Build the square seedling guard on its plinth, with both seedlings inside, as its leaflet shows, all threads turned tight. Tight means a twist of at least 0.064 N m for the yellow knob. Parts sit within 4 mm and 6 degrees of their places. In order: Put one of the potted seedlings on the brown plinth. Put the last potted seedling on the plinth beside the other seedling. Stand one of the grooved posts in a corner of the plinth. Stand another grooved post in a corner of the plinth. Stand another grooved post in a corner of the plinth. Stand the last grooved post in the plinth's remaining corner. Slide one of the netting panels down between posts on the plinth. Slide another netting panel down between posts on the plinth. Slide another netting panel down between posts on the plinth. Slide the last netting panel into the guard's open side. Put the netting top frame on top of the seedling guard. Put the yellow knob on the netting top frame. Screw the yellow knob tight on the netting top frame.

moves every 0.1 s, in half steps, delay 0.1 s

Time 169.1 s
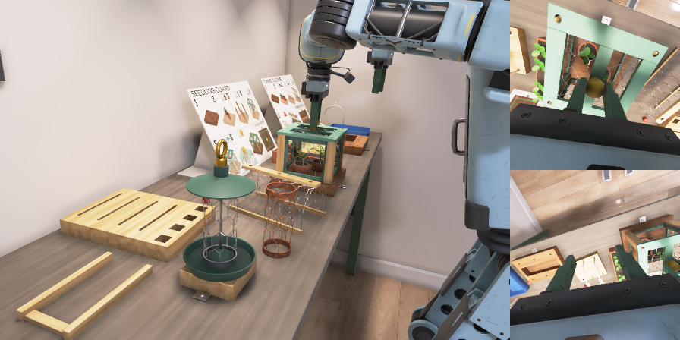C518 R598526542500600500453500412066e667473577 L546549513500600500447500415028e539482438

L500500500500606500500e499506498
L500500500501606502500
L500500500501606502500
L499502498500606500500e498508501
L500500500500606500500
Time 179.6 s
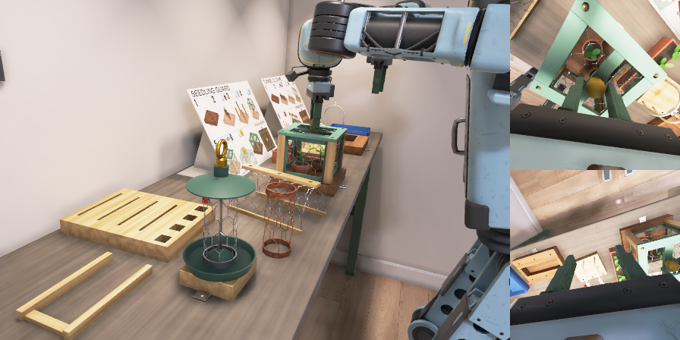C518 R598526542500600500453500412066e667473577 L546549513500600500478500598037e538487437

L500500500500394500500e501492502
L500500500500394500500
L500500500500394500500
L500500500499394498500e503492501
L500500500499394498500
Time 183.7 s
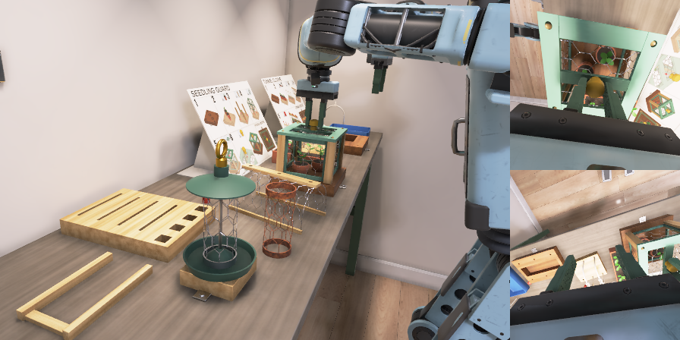C518 R598526542500600500453500412066e667473577 L546549513500600500424500564028e538487437

L500500500500606500500
L500500500500606500500
L500500500501606502500e500502500
L500500500501606502500
L500500500500606500500
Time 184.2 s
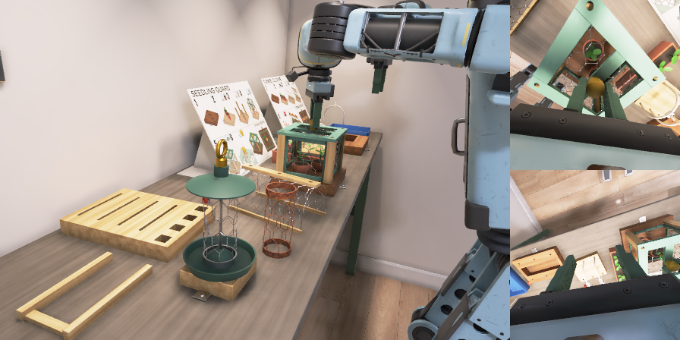C518 R598526542500600500453500412066e667473577 L545549513499600500513500599028e538488437

L500502500500606500500e500502500
L500502500500606500500
L500500500500606500500
L500500500500606500505e497502499
L500500500501584502500
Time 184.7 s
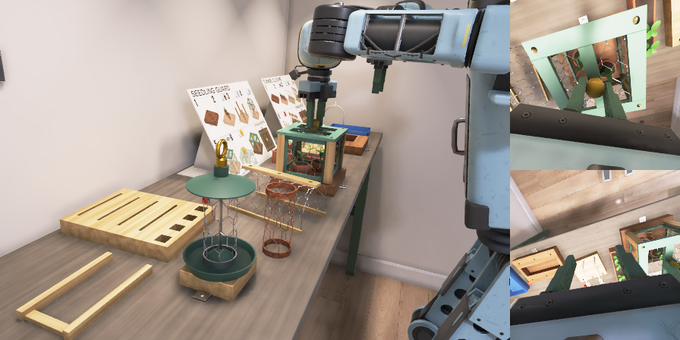C518 R598526542500600500453500412066e667473577 L546549513500600500590500543029e538489437

L500500500500542500500
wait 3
L500500500500500500507
hold
hold
L500500500500500500516
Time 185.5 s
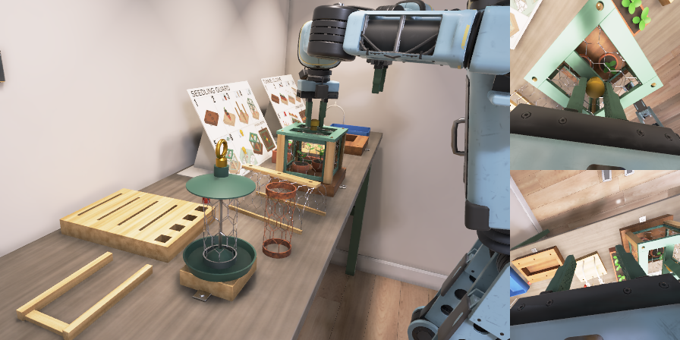C518 R598526542500600500453500412066e667473577 L546549513500600500599500516028e538489437

hold
hold
hold
L500492500
L500474500
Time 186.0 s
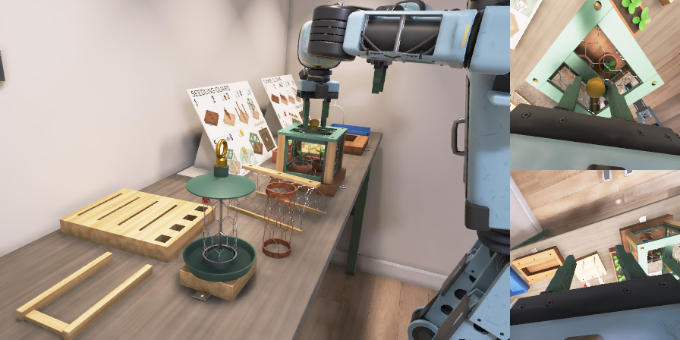C518 R598526542500600500453500412066e667473577 L546549513500600500599500516044e538489437

L499456496500500500526
L499442490
L497438473
L492442452e473462452
L490450440e470464443
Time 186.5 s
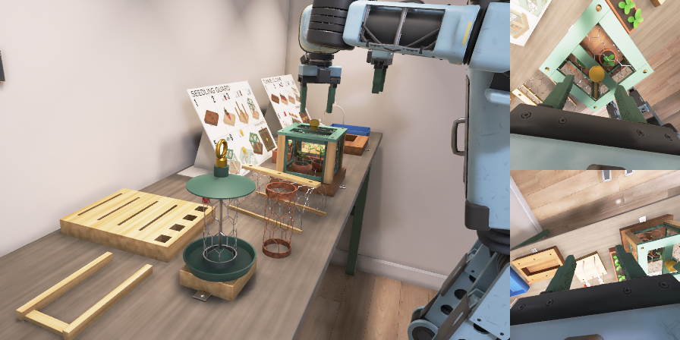C518 R598526542500600500453500412066e667473577 L545536509500600500599500516070e534480431

L490462440e472474444
L492474454
L495482468
L498488482
L497496492500500500500
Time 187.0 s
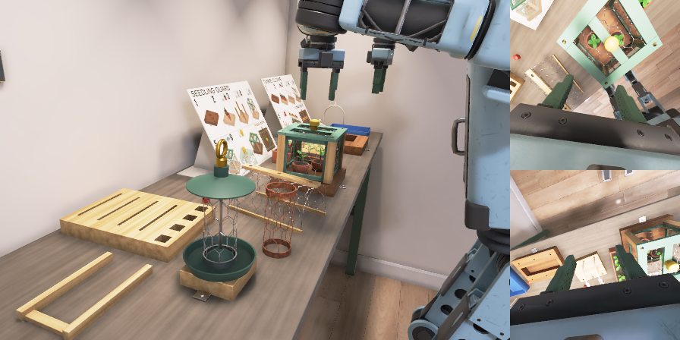C518 R598526542500600500453500412066e667473577 L543527496500600500599500516070e529476421

L500500500
hold
hold
hold
hold
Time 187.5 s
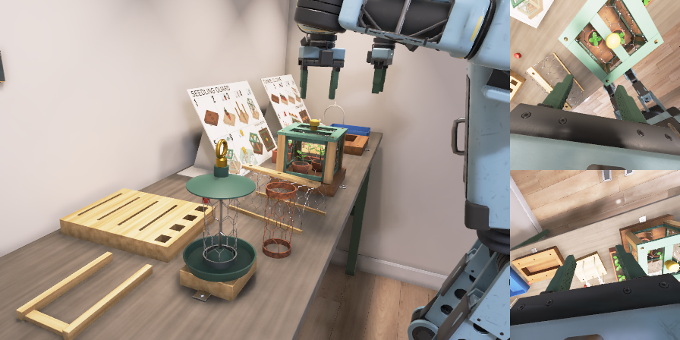C518 R598526542500600500453500412066e667473577 L543527496500600500599500516070e529476421

hold
hold
hold
hold
hold
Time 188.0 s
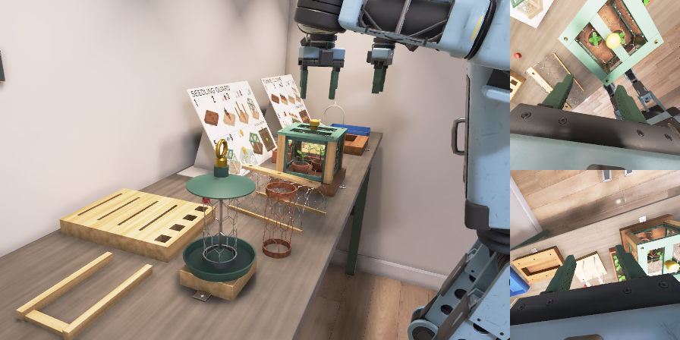C518 R598526542500600500453500412066e667473577 L543527496500600500599500516070e529476421

done
